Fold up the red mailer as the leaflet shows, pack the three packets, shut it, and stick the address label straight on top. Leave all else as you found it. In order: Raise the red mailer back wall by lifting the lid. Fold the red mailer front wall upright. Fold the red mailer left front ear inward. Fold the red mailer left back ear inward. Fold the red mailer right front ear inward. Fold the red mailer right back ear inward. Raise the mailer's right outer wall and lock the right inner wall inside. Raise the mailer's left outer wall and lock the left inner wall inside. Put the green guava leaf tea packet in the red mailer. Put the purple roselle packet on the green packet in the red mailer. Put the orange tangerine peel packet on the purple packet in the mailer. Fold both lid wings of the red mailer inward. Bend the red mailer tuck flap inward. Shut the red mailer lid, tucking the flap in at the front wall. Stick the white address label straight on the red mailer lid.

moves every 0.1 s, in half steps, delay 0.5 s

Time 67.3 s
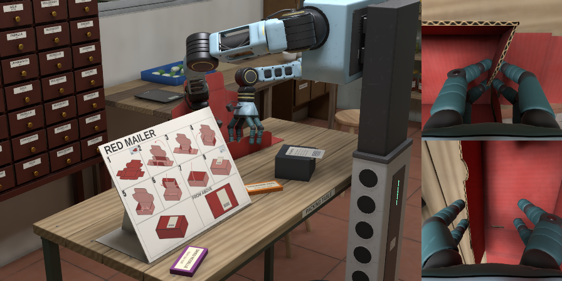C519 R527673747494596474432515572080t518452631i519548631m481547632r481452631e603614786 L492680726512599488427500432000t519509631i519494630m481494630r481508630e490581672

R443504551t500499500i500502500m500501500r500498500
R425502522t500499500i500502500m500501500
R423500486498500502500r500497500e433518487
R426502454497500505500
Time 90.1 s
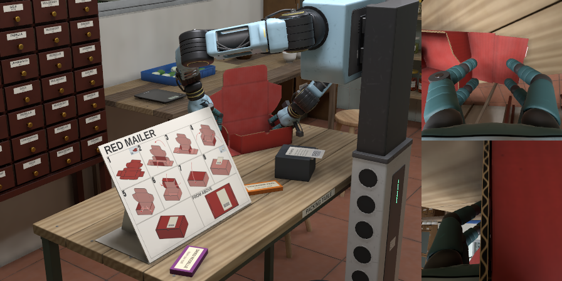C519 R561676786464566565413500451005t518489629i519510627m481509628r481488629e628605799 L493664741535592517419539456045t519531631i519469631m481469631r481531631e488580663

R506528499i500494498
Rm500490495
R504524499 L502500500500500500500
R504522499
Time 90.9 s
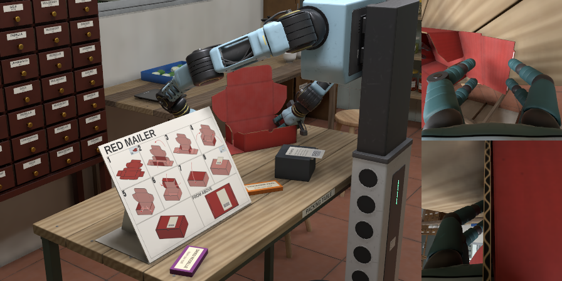C519 R564677788467569564411499454005t518489629i519510627m481509628r481489629e630603800 L489672742550583525426556462049t519533631i519467631m481467631r481533631e492591667

hold
hold
L502498500
hold
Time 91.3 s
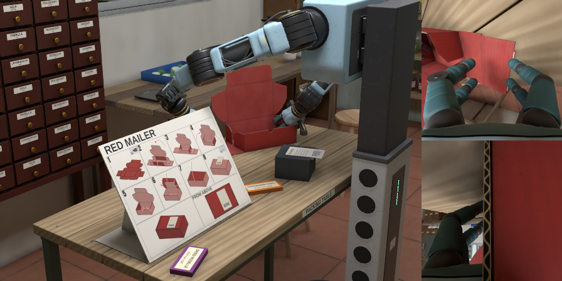C519 R564677788467569564411500454005t518489629i519510627m481509628r481488629e630603800 L489672742550583525426556462049t519533631i519467631m481467631r481533631e492591667

hold
L502498500
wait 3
L497510505
L493520513500502500500
L489530520500504500500
L490530524
L501524521
L511514515
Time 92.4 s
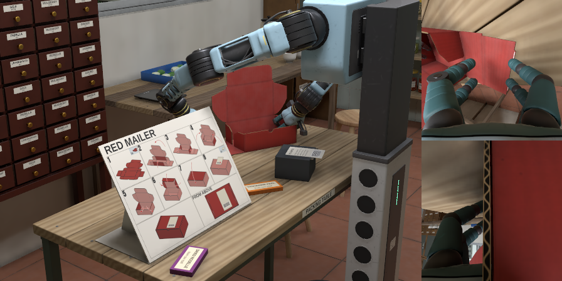C519 R564677788467569564411500454005t518489629i519510627m481509628r481488629e630603800 L489672742550583525426556462049t519533631i519467631m481467631r481533631e492591667

L516506512
L519504508
L519504508
L519504508t499501500
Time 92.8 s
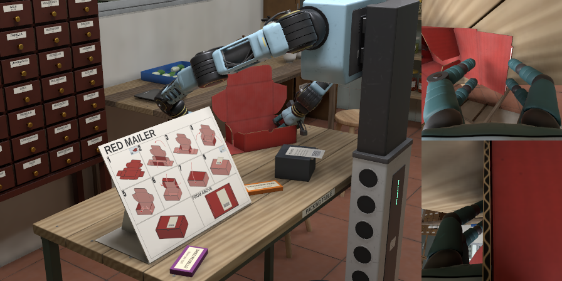C519 R564677788467569564411500454005t518489629i519510627m481509628r481489629e630603800 L488676744551583524426556464049t519533631i519467631m481467631r481533631e496594674

hold
L515502506
L515492506e494492499
L515480506t500499500i500501500m500501500e488484491
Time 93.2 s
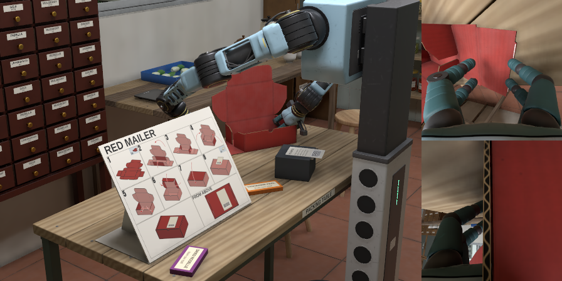C519 R564677788467569564411500454005t518489629i519510627m481509628r481488629e629603800 L489677746550583524425555464049t519532631i519467631m481467631r481532631e498595676

L517468506t500495499i500507499m500507499r500492499
L517460506t501491499i500509499m500509499r500488499
L522456509
L526460512501502496500
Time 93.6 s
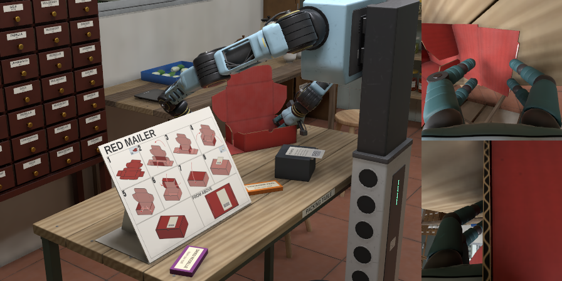C519 R564677788467569564411500454005t518489629i519510627m481509628r481488629e629603800 L490677746549584524425554463051t518535631i519467631m481467631r481535631e497594676

L534462514
L537466517t500494500r500491499
L541470518t500494500i500498500m500498500
L543476518t500495500i500496501m500496501r500493500
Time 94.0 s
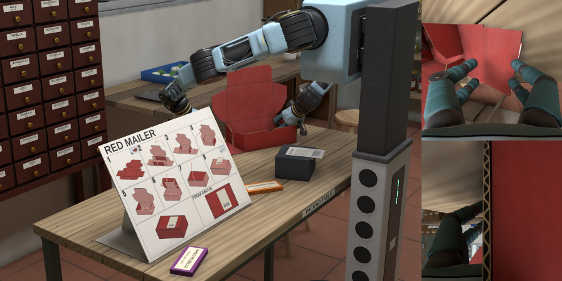C519 R564677788467569564411500454005t518489629i519510627m481509628r481488629e630603800 L491673747549584524425555463048t518537631i519472630m481472630r481537631e495591673

L535488516t500496500i500495501m500495501r500495500
L526498510t500498500m500495500r500497500
L517504506i500496500r500499500
Lt500501501m500497500
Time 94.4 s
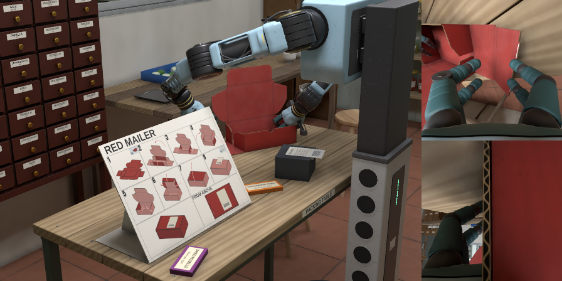C519 R564677788467569564411500454005t518489629i519510627m481509628r481488629e630603800 L493666748549584524424554463042t518535631i519476630m481476630r481535631e492587671

Lr500501501
hold
L508510502t500502501i500499500
L493518494m500499500
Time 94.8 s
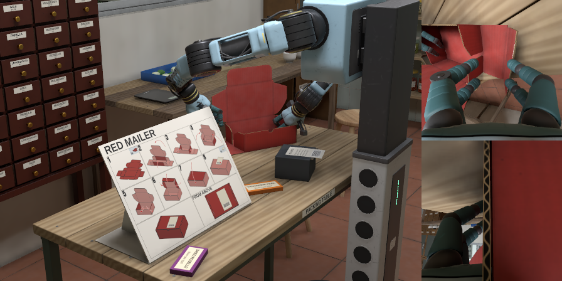C519 R564677788467569564411500454005t518489629i519510627m481509628r481488629e630603800 L497662750549584524424554463043t518530630i519471631m481471631r481531630e491585671

L473530485
L458540478
L454544475
L465550482
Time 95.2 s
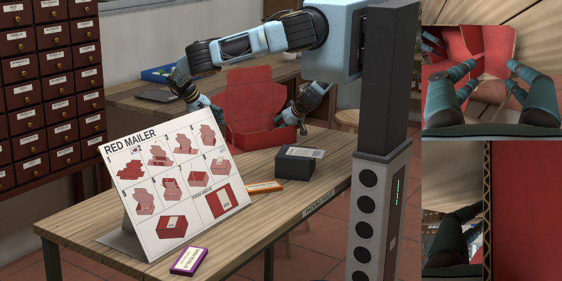C519 R564677788467569564411500454005t518489629i519510627m481509628r481488629e630603800 L498662750549584524425555464045t518531631i519469631m481469631r481531630e491585671

L478556487t500501500i500498500m500499500r500501500
L493550494
hold
hold
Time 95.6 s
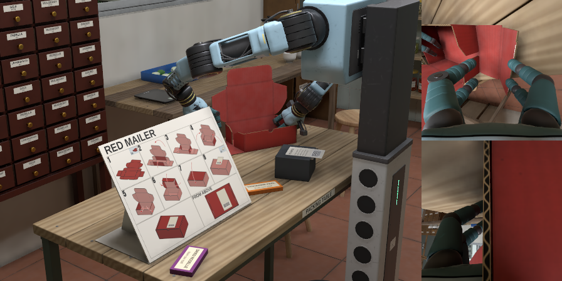C519 R564677788467569564411500454005t518489629i519510627m481509628r481488629e630603800 L493666748550583524425555464048t518533631i519469631m481468631r481533631e493589671

hold
hold
L504504517
L508510535
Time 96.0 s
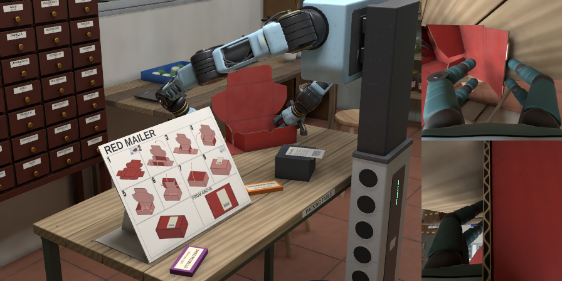C519 R564677788467569564411499454005t518489629i519510627m481509628r481488629e630603800 L489673746551583524426556464049t518533631i519468631m481468631r481532631e496593674

L516510545
L525508543502498502500
L534504539
L539500536e507498516
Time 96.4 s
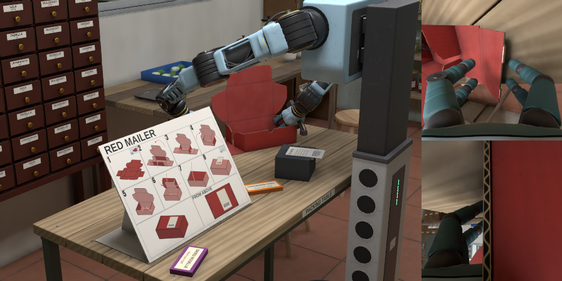C519 R564677788467569564411499454005t518489629i519510627m481509628r481488629e630603800 L489675746551583524425556464050t518533631i519467631m481468631r481533631e497594675

L542480532505500495500e494490501
L539458525511500488500e478484481
L531438515520500476500e473488465
L529426509527502465500
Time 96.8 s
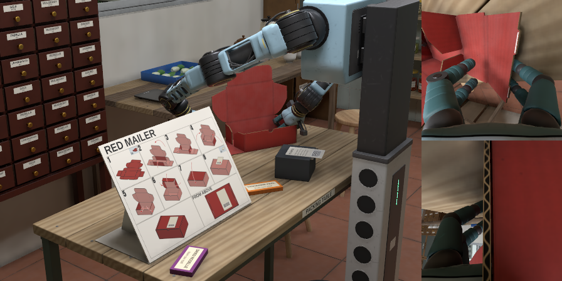C519 R564677788467569564411499454005t518489629i519510627m481509628r481488629e629603800 L492677753550583525425556464050t518533631i519467631m481468631r481533631e502595683

L529424509532504458500t501499500
L536428512533504454500r500498500
L545436519534504450500r500497500
L552444522534504450500t500498500
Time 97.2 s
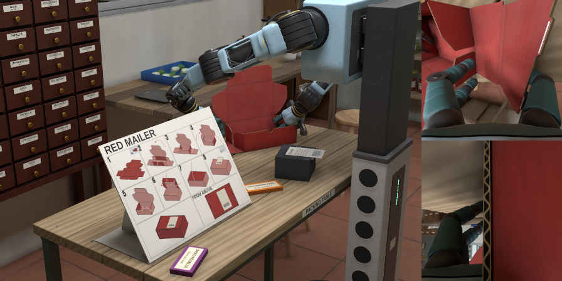C519 R564677788467569564411499454005t518489629i519510627m481509628r481488629e630603800 L498673757553581527427559466050t518534631i519467631m481468631r481534631e501594682

L554460523533506454500r500497500
L551474520527504463500r500498500
L538488515t500496499i500506500m500506500r500494499
L522498509509502488500t500493499i500510499m500510499r500491499
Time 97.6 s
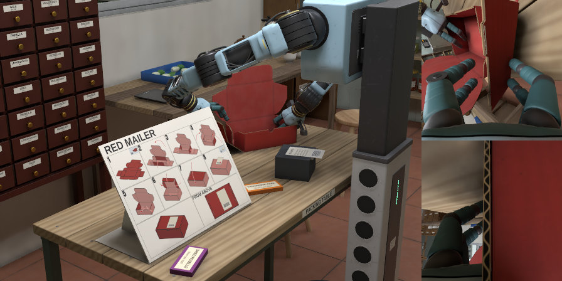C519 R564677788466569564411499454005t518489629i519510627m481509628r481488629e630603800 L503661759569562538442578478051t519534631i519467631m481468631r481535631e498594677

L511504505t500491499i500514498m500514498r500487498
L505508503i500509498m500509498r500492498
L505508503t500491499i500511498m500511498r500490498
L505510503t500491498i500510498m500509498r500491498
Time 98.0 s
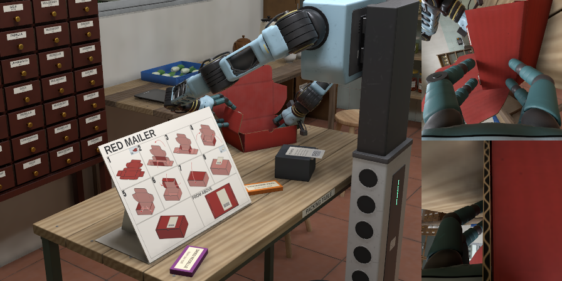C519 R564677787466569564411499454005t518489629i519510627m481509628r481488629e630603800 L511654763582536544462592494050t519533631i519467631m481468631r481532631e503599680

L503508503m500508498r500492498
L503508503499498504500t500504502i500492503m500492503r500507503
L507506504492498517500t500508503
L511504505485496531500t500509503m500490503
